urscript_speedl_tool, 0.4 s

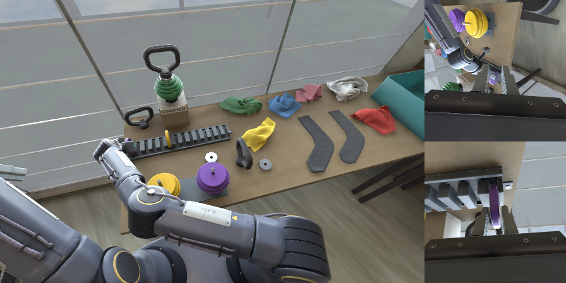R -389 683 478, -16 76 62, -97 0 -25, 22. L -548 469 231, 68 71 18, -68 71 -18, 22. Base. Camera 756, 0 80 60, 100 0 0

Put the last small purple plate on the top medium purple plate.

speedl(in_tool([0.001, 0.001, 0.000, 0.00, 0.00, 0.00]), a=5) # right
rq_move(255) # right
speedl(in_tool([0.000, 0.000, 0.000, 0.00, 0.00, 0.00]), a=5) # left
rq_move(204) # left
set_base([0.000, 0.000, 0.000])
